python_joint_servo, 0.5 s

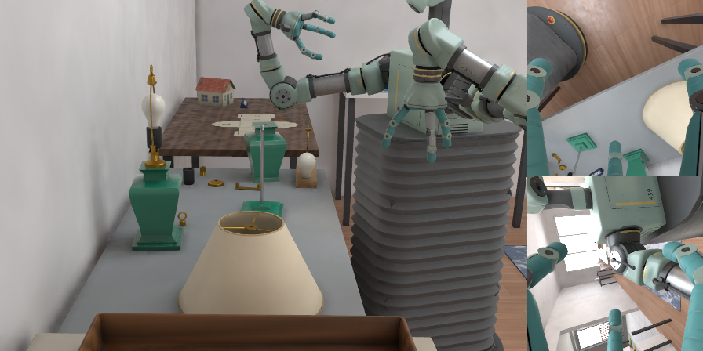R joints 71 25 0 96 -85 163 -53, 268 -251 1211, -81 50 -31, -5 -59 -81, 116, tips 0 -66 146, 57 33 147, -57 33 147. L joints 122 85 -87 122 -139 161 48, 290 436 1036, 0 0 -100, 22 97 0, 142, tips 0 82 147, 71 -41 147, -71 -41 147. Torso joints 277. Base. Camera 1015 1737 1421, -25 -92 -30, -97 26 1
right.servo_j([1.235, 0.436, -0.005, 1.680, -1.481, 2.846, -0.917])
right.gripper.move(0.116)
right.move_thumb(0.000, -0.066, 0.146)
right.move_index(0.057, 0.033, 0.147)
right.move_middle(-0.057, 0.033, 0.147)
left.servo_j([2.130, 1.491, -1.515, 2.137, -2.431, 2.816, 0.834])
left.gripper.move(0.142)
left.move_thumb(0.000, 0.082, 0.147)
left.move_index(0.071, -0.041, 0.147)
left.move_middle(-0.071, -0.041, 0.147)
torso.move(0.277)
base.move(0.000, 0.000, 0.000)

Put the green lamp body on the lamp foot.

right.servo_j([1.425, 0.808, -0.665, 1.740, -1.739, 2.693, -1.355])
right.move_thumb(0.000, -0.065, 0.146)
left.servo_j([2.130, 1.492, -1.516, 2.136, -2.433, 2.817, 0.831])
